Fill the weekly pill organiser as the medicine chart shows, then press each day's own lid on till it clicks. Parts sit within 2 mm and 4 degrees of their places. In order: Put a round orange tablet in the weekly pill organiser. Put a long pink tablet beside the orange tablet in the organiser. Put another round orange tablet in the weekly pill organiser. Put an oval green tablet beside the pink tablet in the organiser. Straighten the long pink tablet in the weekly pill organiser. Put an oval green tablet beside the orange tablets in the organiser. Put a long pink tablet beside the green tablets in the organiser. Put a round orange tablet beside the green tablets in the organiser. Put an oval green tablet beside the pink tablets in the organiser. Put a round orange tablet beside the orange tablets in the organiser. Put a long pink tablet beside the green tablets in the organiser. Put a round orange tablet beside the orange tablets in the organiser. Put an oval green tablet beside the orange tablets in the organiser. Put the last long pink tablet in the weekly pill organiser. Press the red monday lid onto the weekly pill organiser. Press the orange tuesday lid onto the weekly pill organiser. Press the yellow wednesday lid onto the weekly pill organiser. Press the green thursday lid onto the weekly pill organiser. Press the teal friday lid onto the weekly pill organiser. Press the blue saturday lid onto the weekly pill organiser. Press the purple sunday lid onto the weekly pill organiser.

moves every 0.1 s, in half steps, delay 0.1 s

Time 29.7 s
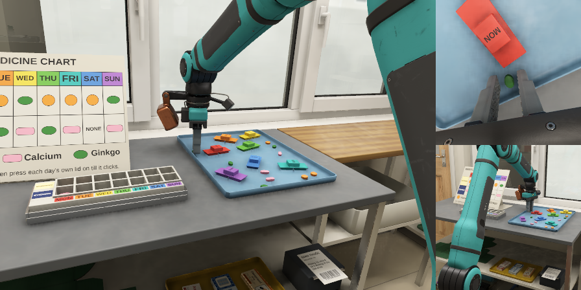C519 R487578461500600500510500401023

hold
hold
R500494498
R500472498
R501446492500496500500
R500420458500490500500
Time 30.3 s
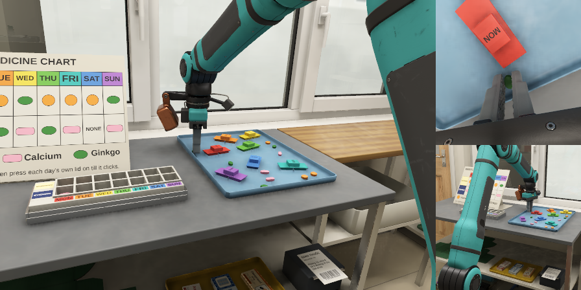C519 R487577461500600500510500401011

R495414417500480500500
R481432373500472500500
R464460345500466500500
R439484338500464500500
R417496339500468500500
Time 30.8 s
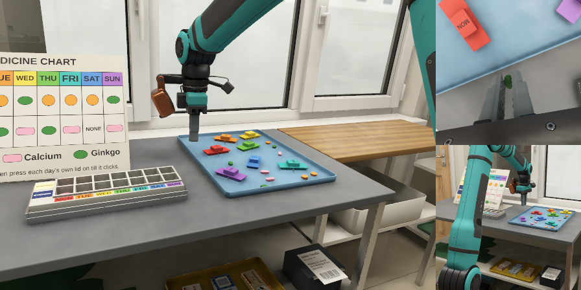C519 R485565446500600500523500403011

R399498346500476500500
R386498350
R379498356
R376498358
R376500364497498501500
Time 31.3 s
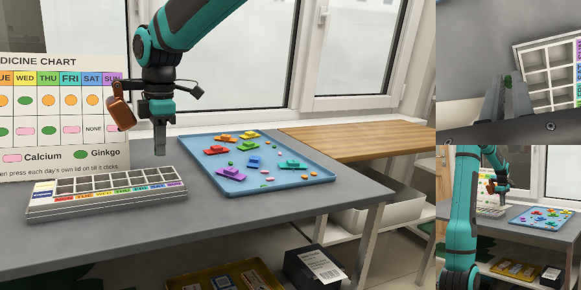C519 R464564413500600501538501407011

R378502369
R390506382
R407514401
R434526429
R459532457
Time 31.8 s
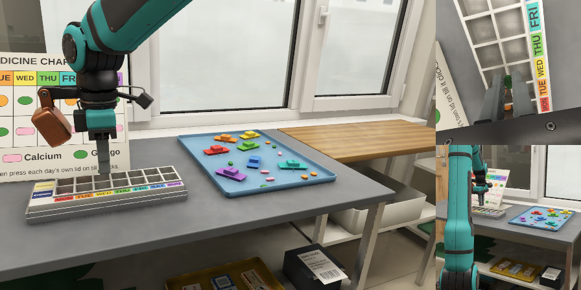C519 R442566390500600500538500408011

R481528479
hold
hold
hold
hold
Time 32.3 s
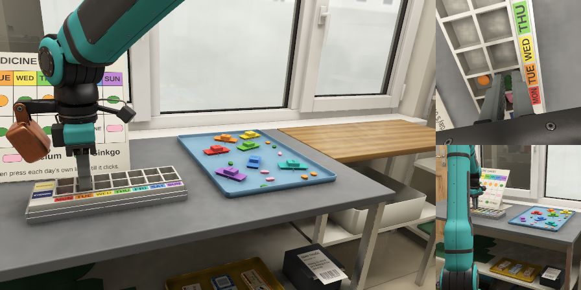C519 R438570386500600500538500408011

hold
hold
R504496500
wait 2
R502498501500500500506
R502498501
hold
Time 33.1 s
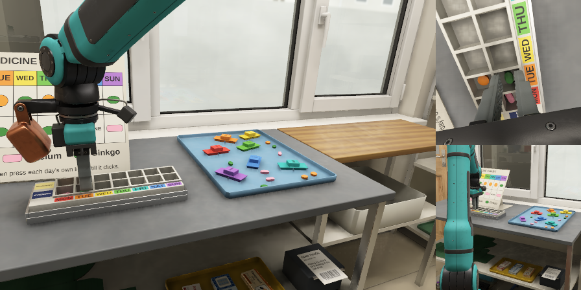C519 R439570386500600500538500408017

hold
R497492497502500501490
R487486495
R472482490
R456486486
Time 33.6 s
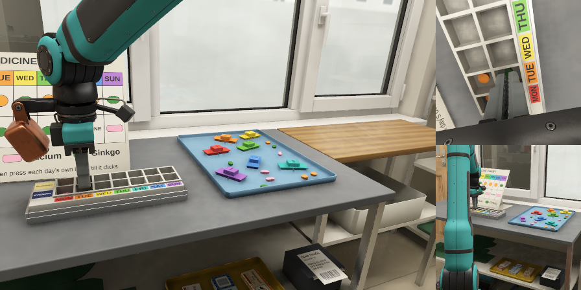C519 R437569386500600500538501408003

R452494485
R458502487
R473506491500500500495
hold
R494508498
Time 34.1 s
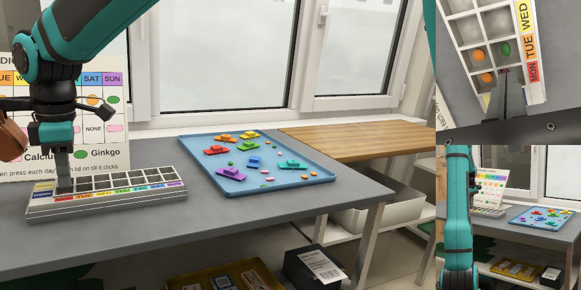C519 R429570384500600500538500408000

R500516500
R500522500
R502522501
R503514499
hold
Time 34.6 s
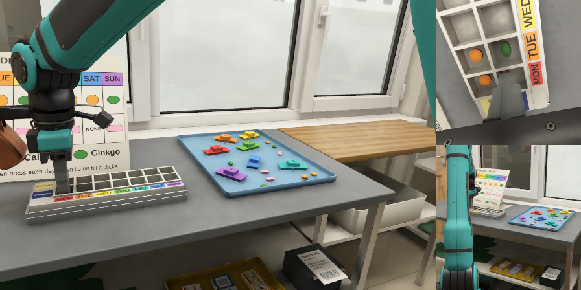C519 R429573384500600500538500408000

R503502497499508502500
R504498495499520502500
R507498494499530502500
R508498490500538500500
R507498492500534500500
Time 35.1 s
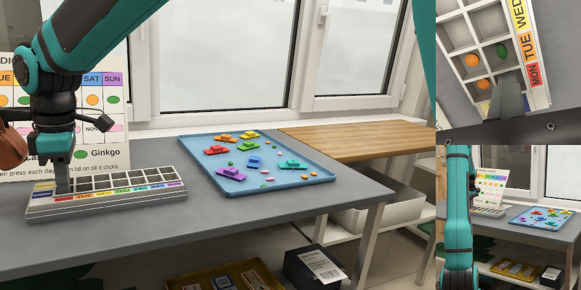C519 R430574383500600500526500404000

hold
R503496497
R502490498500504500500
R502478498
R502464500
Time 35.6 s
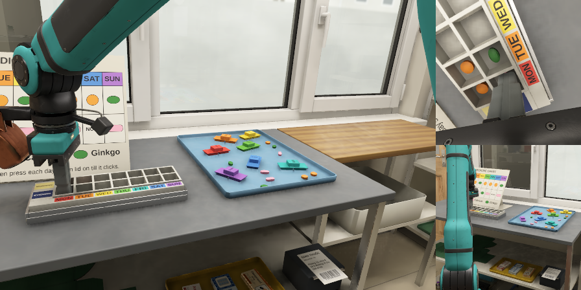C519 R430573382500600500516500401000

R512460504500492500500
R528468513500480500500
R542480517500468500500
R549492522500462500500
R541496518500468500500
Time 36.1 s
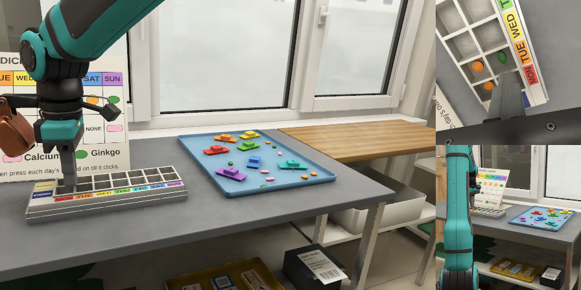C519 R435568385500600500529500404000

R528498513500478500500
hold
hold
hold
hold
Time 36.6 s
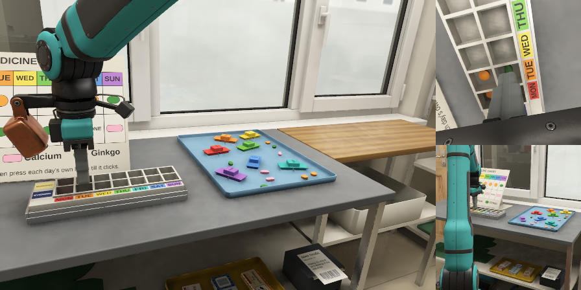C519 R438568386500600500538500408000

R522492514500502500524
R545486532500508500500
R585484561500528500500
R615486585500550500500
R637492602500576500500
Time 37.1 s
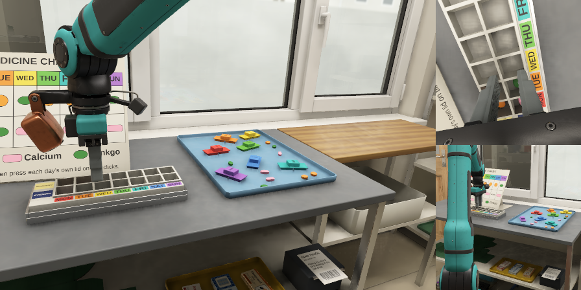C519 R448567393500600500528500404024

R647494611500594500500
R652496614500608500500
R654496615502618500500
R655498614502622500500
R655498615501624498500
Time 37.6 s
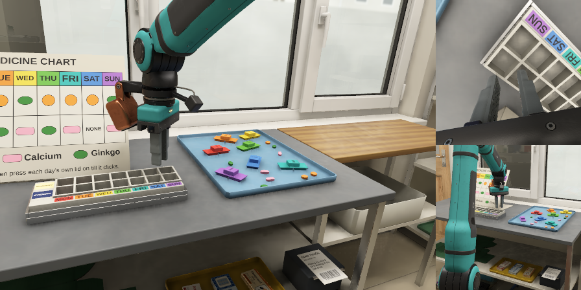C519 R476566415499600500460499408024

R655498615501620497500
R651500614501612497500
R640506605501594499500
R622516590501574498500
R591528567501550498500
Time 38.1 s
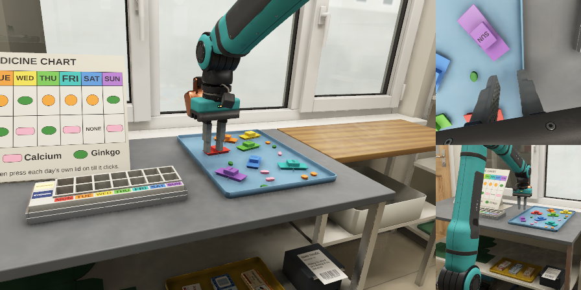C519 R504567436499600499410499457024

R559536544501530498500
R532532523
hold
hold
hold
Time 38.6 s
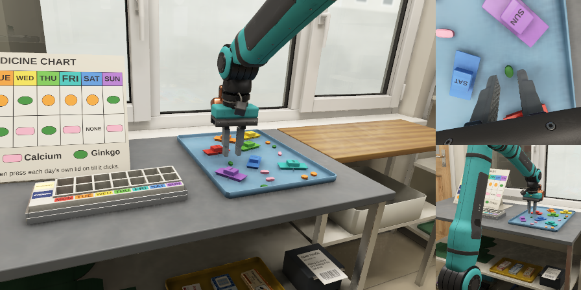C519 R511572442500600499405500469024

hold
hold
hold
R499498497
R497498497
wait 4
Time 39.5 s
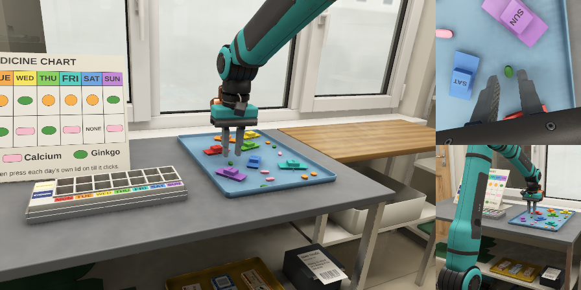C519 R511573442500600500405500469024

R500516500500506500500
R500532500500510500500
R500538500
R501530498
hold
R501506498502500501485
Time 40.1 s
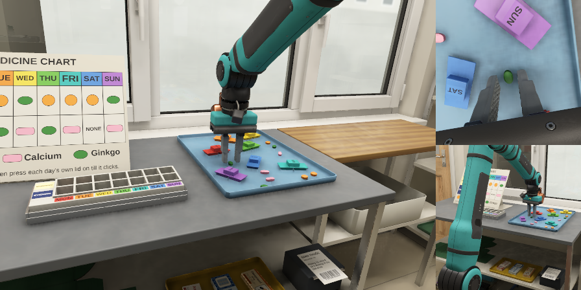C519 R511578442500600499404500473024

R501500498
hold
hold
R499494498
R499474498500498500497
R495450495500492500506
